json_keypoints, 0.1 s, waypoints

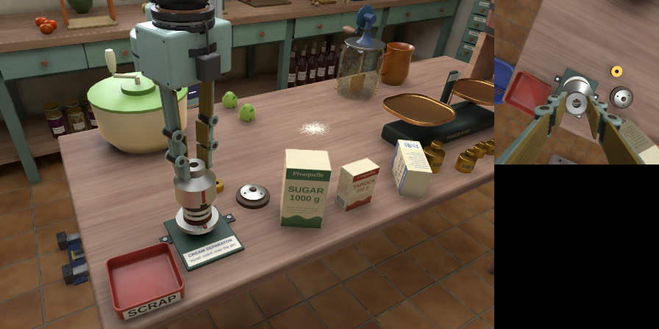R 890 -250 177, 0 0 -100, -31 95 0, 39. Camera 1420 -435 555, -72 40 -57, 48 88 2
{"arm": {"points": [890.5, -249.3, 297.1, 899.2, -277.9, 177.2, 880.9, -221.9, 177.0]}}

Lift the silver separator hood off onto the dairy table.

{"arm": {"points": [890.8, -249.4, 337.1, 897.8, -273.4, 217.2, 882.3, -226.5, 217.1]}}
